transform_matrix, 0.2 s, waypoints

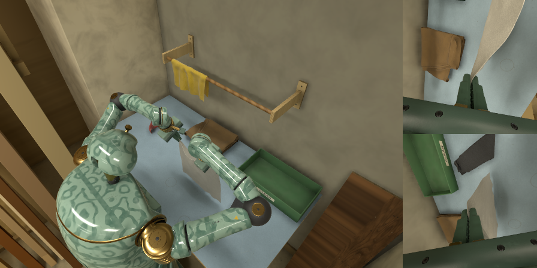R 432 -117 326, 38 0 -92, -92 1 -38, 2. L 432 123 325, 39 1 -92, -92 0 -39, 2. Base. Camera -45 -548 1158, 49 52 -70, 71 -70 -2
right matrix: -0.012 -0.923 0.384 0.432 -1.000 0.012 0.000 -0.117 -0.005 -0.384 -0.923 0.326; gripper: 0.002
left matrix: -0.001 -0.922 0.388 0.432 -1.000 0.005 0.009 0.123 -0.010 -0.388 -0.921 0.325; gripper: 0.002
base: 0.000 0.000 0.000

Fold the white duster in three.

right matrix: -0.012 -0.935 0.356 0.419 -1.000 0.012 -0.001 -0.116 -0.003 -0.356 -0.935 0.322; gripper: 0.000
left matrix: -0.001 -0.931 0.364 0.420 -1.000 0.003 0.005 0.126 -0.005 -0.364 -0.931 0.322; gripper: 0.000
